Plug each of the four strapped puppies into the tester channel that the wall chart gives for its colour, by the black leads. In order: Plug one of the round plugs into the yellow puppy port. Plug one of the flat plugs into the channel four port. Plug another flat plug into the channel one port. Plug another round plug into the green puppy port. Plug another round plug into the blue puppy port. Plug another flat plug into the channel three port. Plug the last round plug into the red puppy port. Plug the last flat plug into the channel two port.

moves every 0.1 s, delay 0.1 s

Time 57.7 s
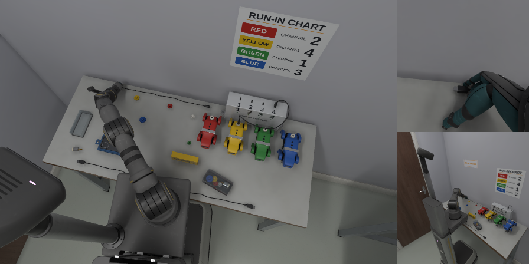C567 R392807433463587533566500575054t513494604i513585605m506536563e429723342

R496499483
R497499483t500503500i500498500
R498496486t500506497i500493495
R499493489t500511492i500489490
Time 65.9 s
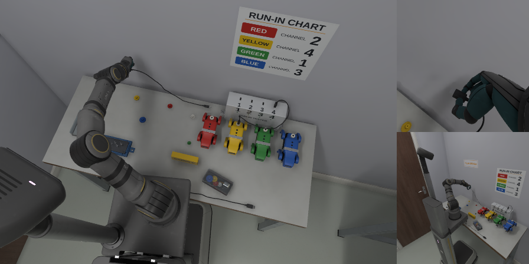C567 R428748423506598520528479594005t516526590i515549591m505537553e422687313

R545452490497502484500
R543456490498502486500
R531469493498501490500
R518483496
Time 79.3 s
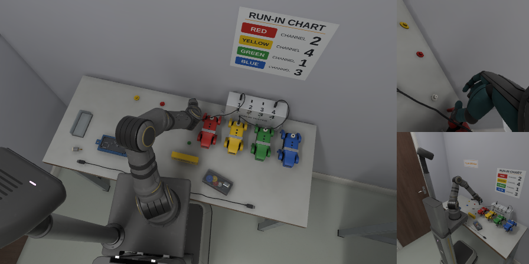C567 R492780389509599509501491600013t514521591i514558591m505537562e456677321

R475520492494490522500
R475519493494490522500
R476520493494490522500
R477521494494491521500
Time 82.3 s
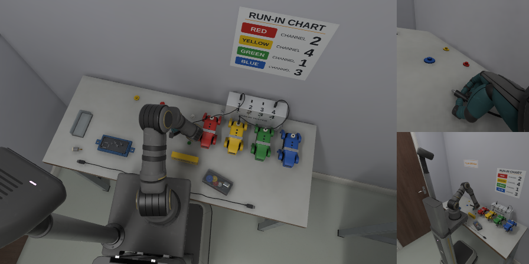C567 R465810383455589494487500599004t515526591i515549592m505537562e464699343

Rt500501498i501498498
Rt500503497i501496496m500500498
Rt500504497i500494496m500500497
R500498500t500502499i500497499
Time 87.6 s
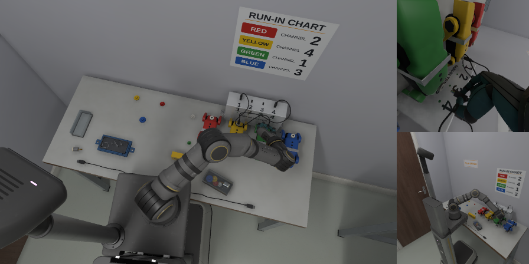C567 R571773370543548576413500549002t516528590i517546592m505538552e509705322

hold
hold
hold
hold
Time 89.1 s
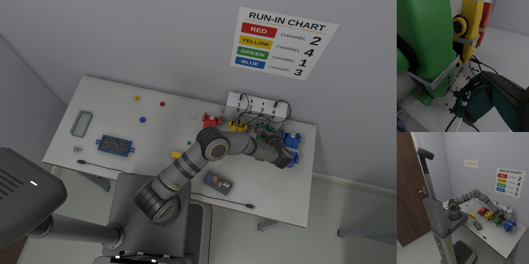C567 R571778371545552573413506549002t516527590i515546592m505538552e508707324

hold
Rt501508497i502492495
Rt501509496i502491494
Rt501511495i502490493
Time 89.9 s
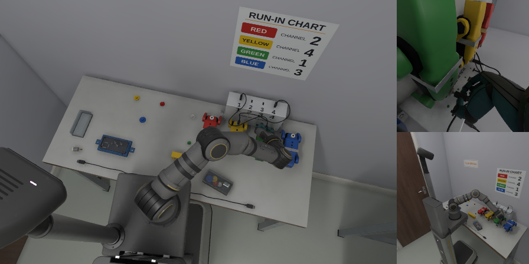C567 R571779371545552573413506549002t515528590i516546591m505538552e508707324

hold
hold
R501501500
hold
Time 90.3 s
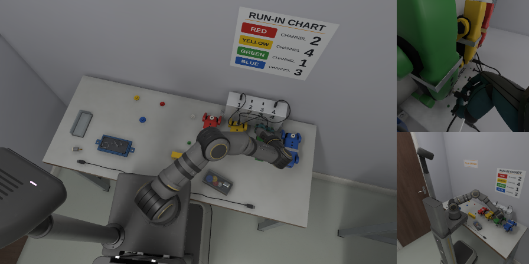C567 R571779371545552573413506549001t515528590i516546591m505538552e509707324

R501502499
R501504499
R501506499
R501509499
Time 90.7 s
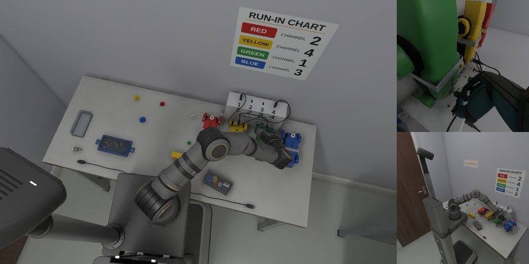C567 R571780371545552573413506549001t515528590i516546591m505538552e509708324

R501510499
R502510500
R502508499
R501507499
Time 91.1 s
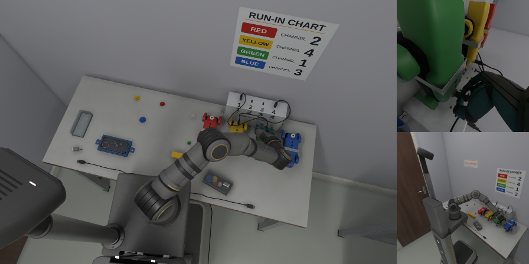C567 R571781371545551573413506549001t515528590i516546591m505538552e509709324

hold
hold
R501505499
R500503500
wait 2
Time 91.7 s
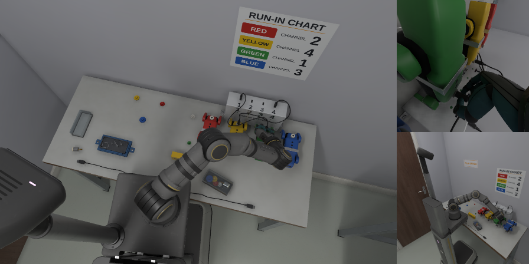C567 R571781371545552573413506549001t514528590i516546591m505538552e509709324

hold
R500500499
R500499499t503511495i502489494
R501499499t501504498i501496498
Rt499500500i500501500
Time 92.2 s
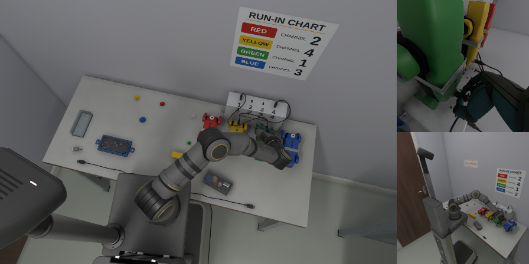C567 R571781371545552573413506549001t515528590i516546592m505538552e509708324

R502501499t499499500
Rt500498500i500501500
Rt500497499i500501499
R501500499t500498500
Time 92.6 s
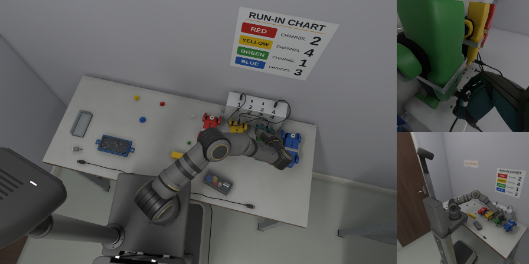C567 R571781370545552573413506549005t514526590i516549592m505538552e509709324

R499498497t499493501i498509499m500499503
R497496493t500497500i499507499m500499505
R494493487t499492501i498512499m500499507
R491489481t499490501i499511500m500499506
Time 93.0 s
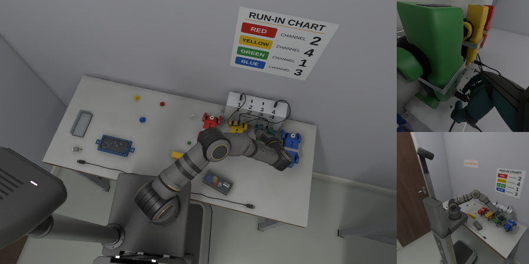C567 R571780369545552573413506549013t514521590i514556591m505537556e509708324

R489484472t498488501i498511500m500500505
R488478466t499499500i500497501m500500504
R490469464t501506499i501496500
R492462467t501506499
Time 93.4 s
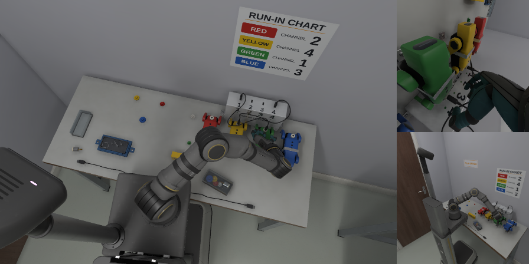C567 R567774358545552573413506549022t513514591i514562592m505536562e506700321

R495457475t501504499i500496500
R496456483
R498461491
R499469496t500502500i500499500
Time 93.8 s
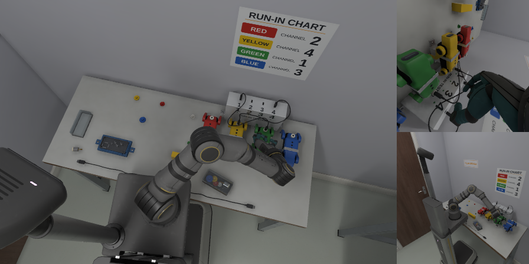C567 R566761351545552573413506549017t514518590i514558592m505536563e503693318

R500481499t500503500
R500490500t500499500i500499500
Rt501502499i501495498m500500499
Rt501501500i500499500m500501500
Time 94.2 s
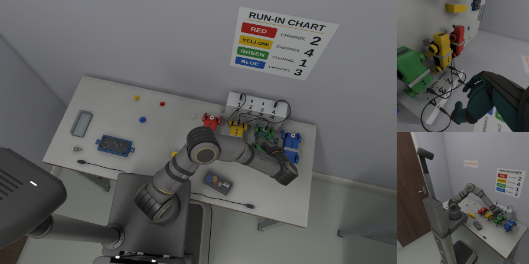C567 R565755350545552573413506549015t514519590i514557591m505536563e500689316

Rt500503499i500498499m500500499
Rt500501501i500503501m499500500
B498498500
Rt500499501 B493493500
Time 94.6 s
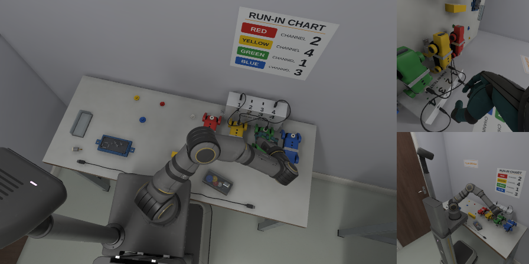C567 R565755350545552573413506549012t514522590i515557591m505536562e501689316

B486486500
Rm501500500 B478478500
B471470500
B464463500
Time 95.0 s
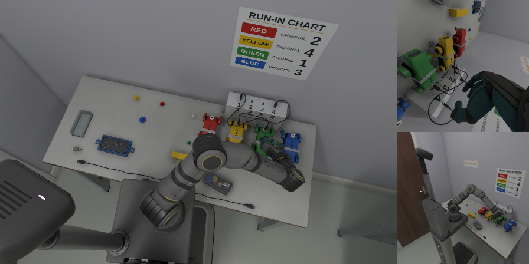C567 R573755341545552573413506549014t514521591i515558591m505536562e508689307

B459458500
B455455500
B453452500
B451450500
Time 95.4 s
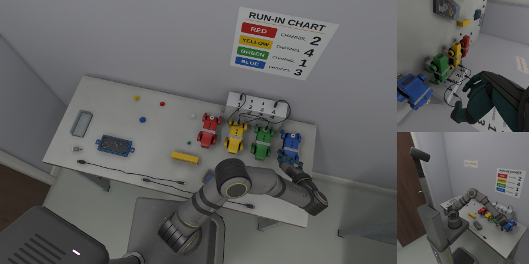C567 R587755324545552573413506549014t514521591i515558591m506536562e520689292

B451450500
B452452500
B455454500
B459458500
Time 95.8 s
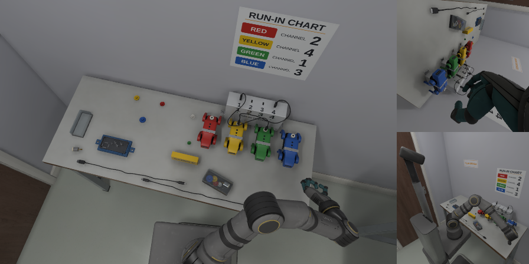C567 R608755299545552573413506549014t514521591i515558591m506536562e543689265

B464463500
B470470500
B477476500
B484484500
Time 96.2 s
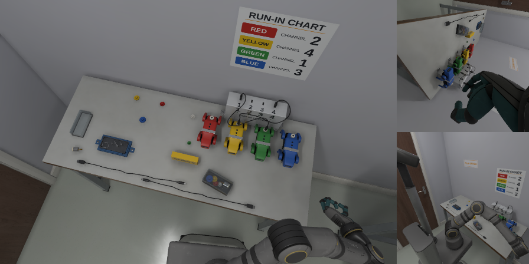C567 R620755284545552573413506549014t514521591i515558591m506536562e554689250

B492492500
hold
hold
hold
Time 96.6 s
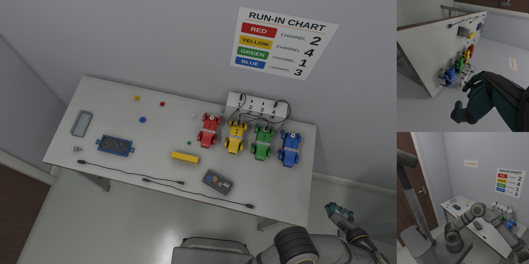C567 R621755283545552573413506549014t514521591i515558591m506536562e556689248

hold
R491502502498502502500
R479504505496504503500
R465506508492507505500
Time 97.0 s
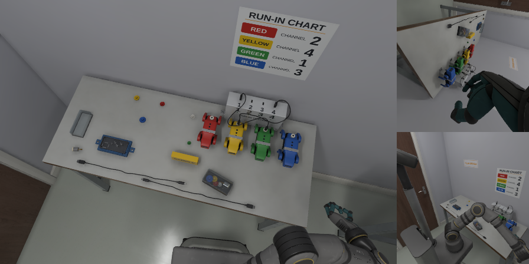C567 R619756283545554571414506551014t514521591i515558591m506536562e554687248

R454508510490510507500
R444510513487512509500
R438512515486514511500
R437513517486514512500
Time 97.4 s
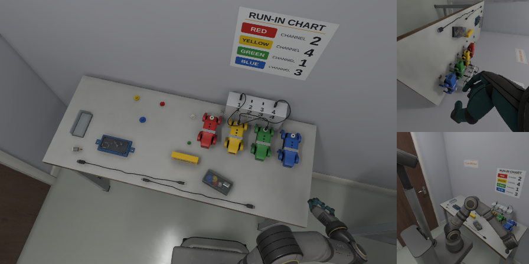C567 R602759287548566558421505561014t514521591i515558591m506536562e540677247

R439514519486514513500
R442514523486514514500
R444514525487515514500
R445513527487515514500
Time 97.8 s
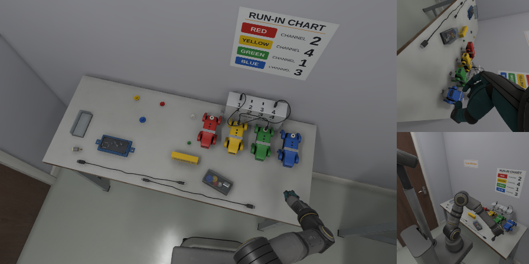C567 R585764292546579541430504571014t514521591i515558591m506536562e530672241

R444513527488514514500
R443513527489514515500
R442513526490514515500
R440513525491514515500
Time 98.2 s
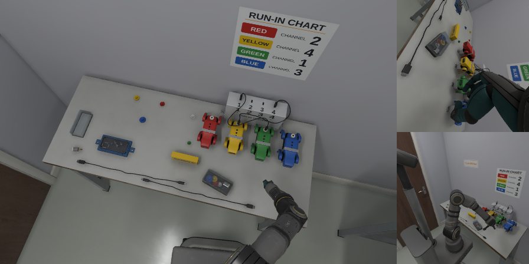C567 R566769301537590523442504581014t514521591i515558591m506536562e523669237

R439513524492514515500
R438513523492513515500
R437513520493513515500
R437513517494513515500
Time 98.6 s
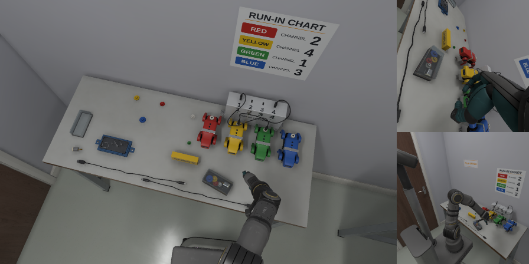C567 R546773308524597509455503589014t514521591i515558591m506536562e519669238

R436513514494513516500
R436513511495513516500
R435513508495513516500e481505510
R435513506496513516500
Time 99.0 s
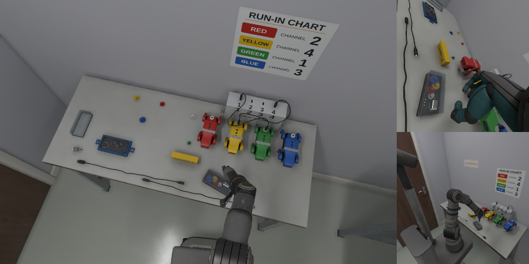C567 R524778313507600500468502595014t514521591i515558591m506536562e514671241

R435513504496513517500
R436514502497513517500
R436514499498514518500
R436515497499514518500
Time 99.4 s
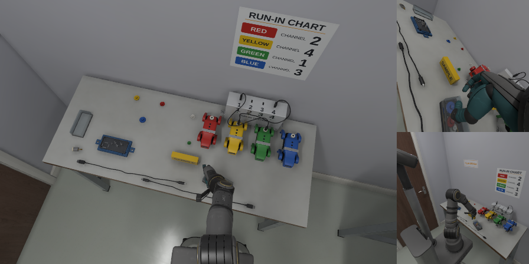C567 R502782314488599496483502598014t514521591i515558591m506536562e508673245

R436515496499515518500
R437515496500515518500e464515505
R437515497500515519500e460518503
R437515499501515519500
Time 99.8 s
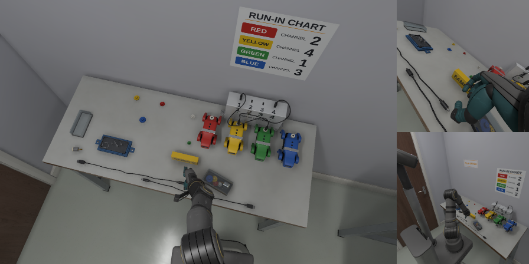C567 R477788314465594500501501600014t514521591i515558591m506536562e495678248

R438516502502515519500
R441518504503514518500
R445519505503513517500
R454521504503511514500
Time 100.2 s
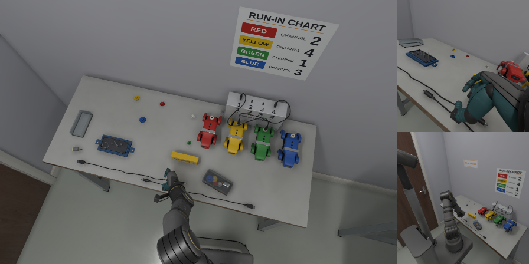C567 R459793315449586508515500599014t514521591i515558591m506536562e485683248

R465521503502509511500
R479520502
R489517502501503504500
R497511501
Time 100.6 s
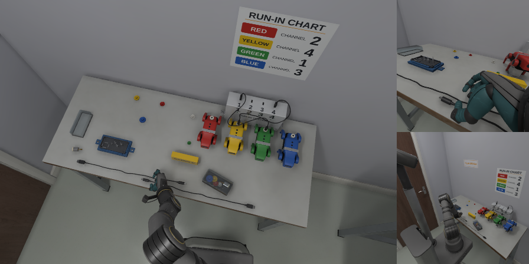C567 R447799316441579515524500597014t514521591i515558591m506536562e476693250

hold
hold
hold
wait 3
R502499500
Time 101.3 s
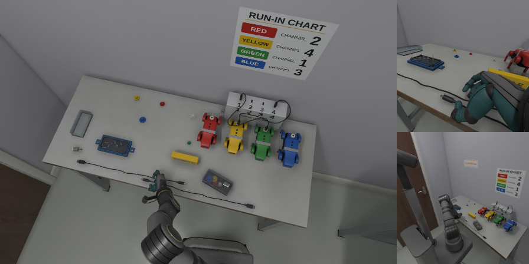C567 R446801316440579515525500597014t514521591i515558591m506536562e474695251

hold
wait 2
R497503503502500499500t501503500i500497500
R491507505503501498500t500502499i500498499e485513493
R485512506506502496500t500505499i500496499m500500498
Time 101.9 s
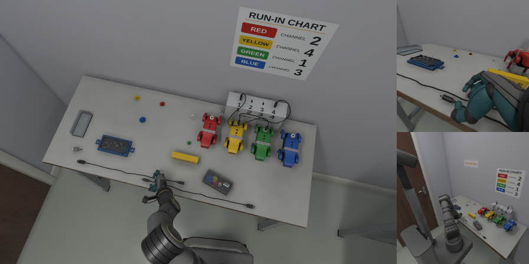C567 R446802316440579516525500597013t514521591i515558591m506536562e474696251

R481515507507502495500t500499500i500499500m499500500
R483516506506502496500t500502499i500498499
R488515505504501497500t500499501i500500501m500500501
R493512503t500501500i500499500
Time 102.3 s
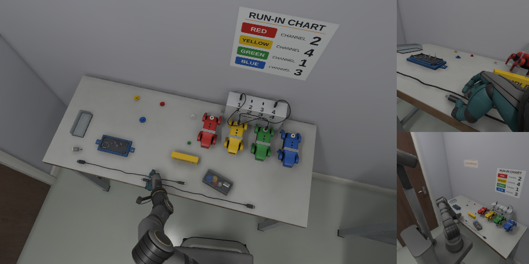C567 R440807319445580522527492596009t514524590i515555591m505536562e465705247

R497509502t500503499i500496499m500500498
R499507501501500500500t500504500i500496500m500500501
Rt500504500i500496501
R501502500i500497501
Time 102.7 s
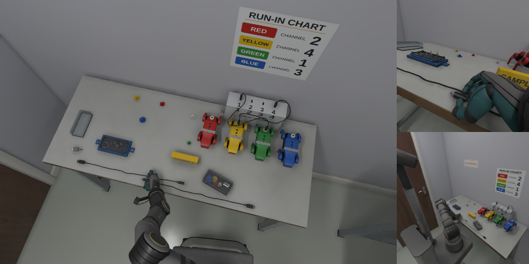C567 R439810320446581524527490596006t514526590i515552590m505536561e464707247

Ri501496501
Rt500497501i501495500
Rt500499500i501498499
Rt500502499i500496497m500500498
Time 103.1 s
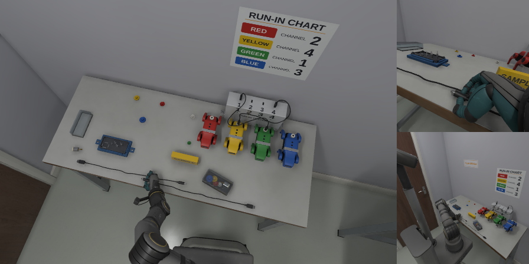C567 R439810320446580524527489596002t515527590i516549593m505536562e463708247

Rt500506497i501495496m500500497
R501500500t500505498
R501498501t500507498i501494498m500500497
R501493501t500506498m500500497
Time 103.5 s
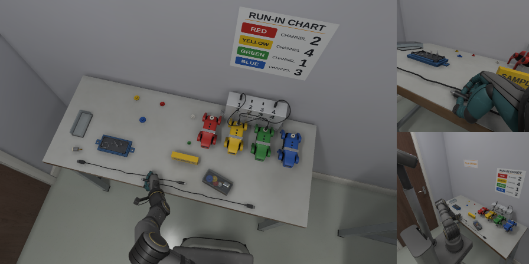C567 R439810320446580524527489596001t515528589i516548591m505536560e463708247

R501488501t500504499i500496499
R501481500t500502499i500498499m500500497
R501475500
R501472500m500501498
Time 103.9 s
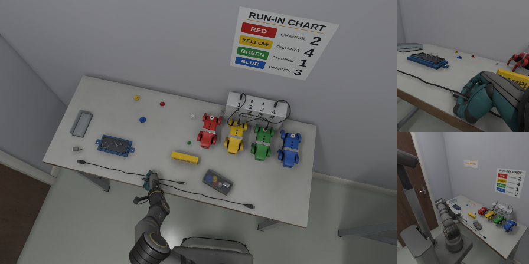C567 R439806320446580524527489596002t515528590i515548592m505536556e465703246

R501473500
R501481500
hold
hold
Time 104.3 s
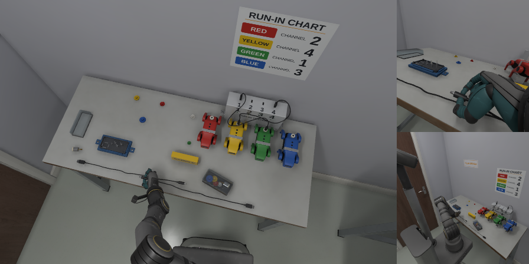C567 R439799320446580524527489596002t515528590i515548592m505537555e467698244

hold
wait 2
Rt501505499i501496498m500500501
Rt501506498i501494497m500500499e508496509
Re515493517
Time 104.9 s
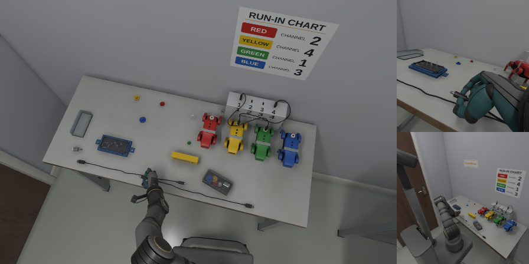C567 R439798320446581524527490596002t515528590i515548592m505537555e468698244

Rt501507497i501493496e521491523
Ri501493497e522492524
R504494501501502499500m500501499e518491515
R509487501503504498500
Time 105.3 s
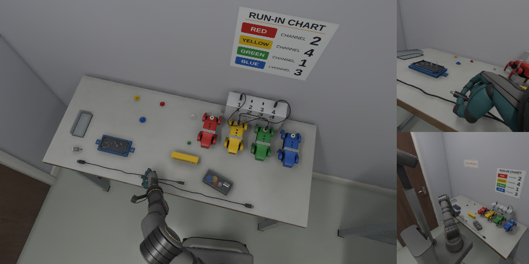C567 R439798320446581524527489596001t515529590i515548592m505537554e473695250

R516476500506508497500
R522468499509511495500
R528459500512514493500
R532454500513517492500t501509496i502491495
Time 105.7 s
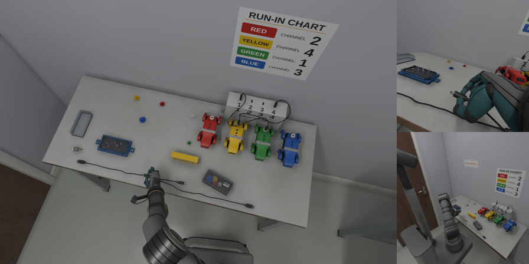C567 R446789320453580537537479591002t515529590i515548592m505538553e476689245

R534450500514518492500t501511495i502490494
R535449500514519491500t501512494i502489493
R536449500515519491500t502514493i502487492
R537450501514519490500t502515492i502486491
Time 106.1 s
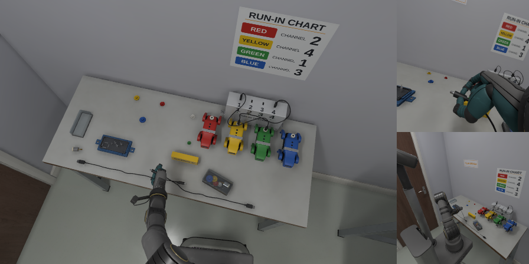C567 R456774321468577555549464579001t515529590i517547592m505538553e479683238

R540451501513518489500
R543452501511517487500
R548454501507515484500
R552456501504513481500
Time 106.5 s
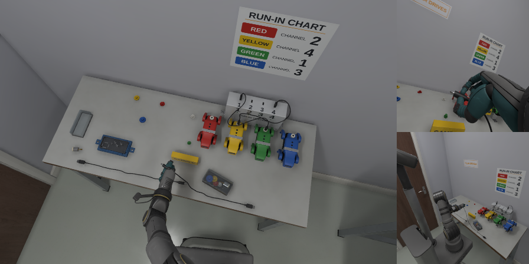C567 R471756321493571570557445561001t515529590i516547592m505538553e487675232

R556458501501512479500
R558459500499511478500
R559461500498511477500
R560461500498511477500
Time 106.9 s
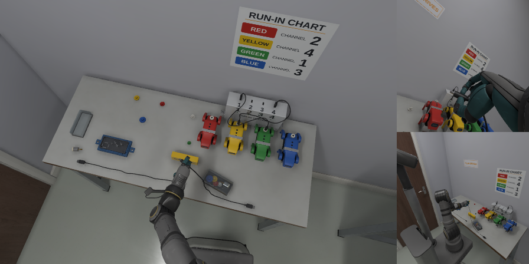C567 R490742321519570569549432555001t515529590i516548592m505538553e499670229

R559463502498511477500
R560465504497510477500
R562470507495510478500
R563475511494511480500
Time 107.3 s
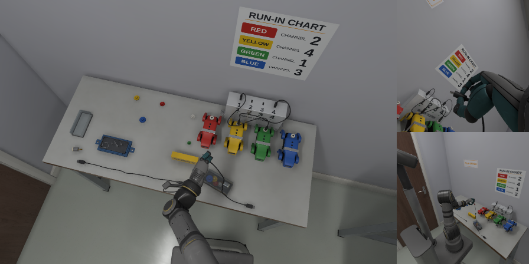C567 R508732321542565564538424552001t515529590i516548592m505538553e508667227

R565481517492511481500
R566486522491511482500
R567491525490511483500
R567493526490511484500t503515491i502486491e479506521
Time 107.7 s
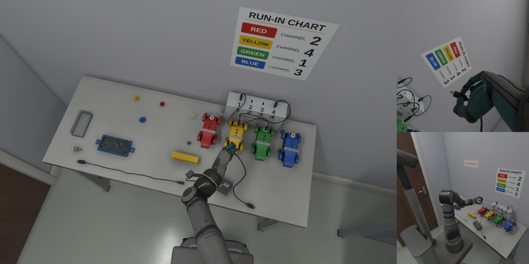C567 R530725325562559551528422556001t515529590i516548592m505538553e512667227

R567496528489510485500
R566499529487508486500
R565505530485505488500
R564512531483502490500
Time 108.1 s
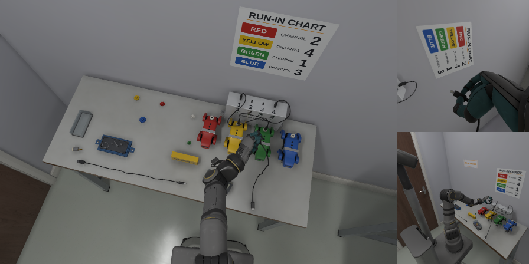C567 R552724334577553536522426564001t515529590i515547592m505538553e505670235

R562520532481498492500
R560526534479495495500
R559530534477494496500
R558532534476493497500
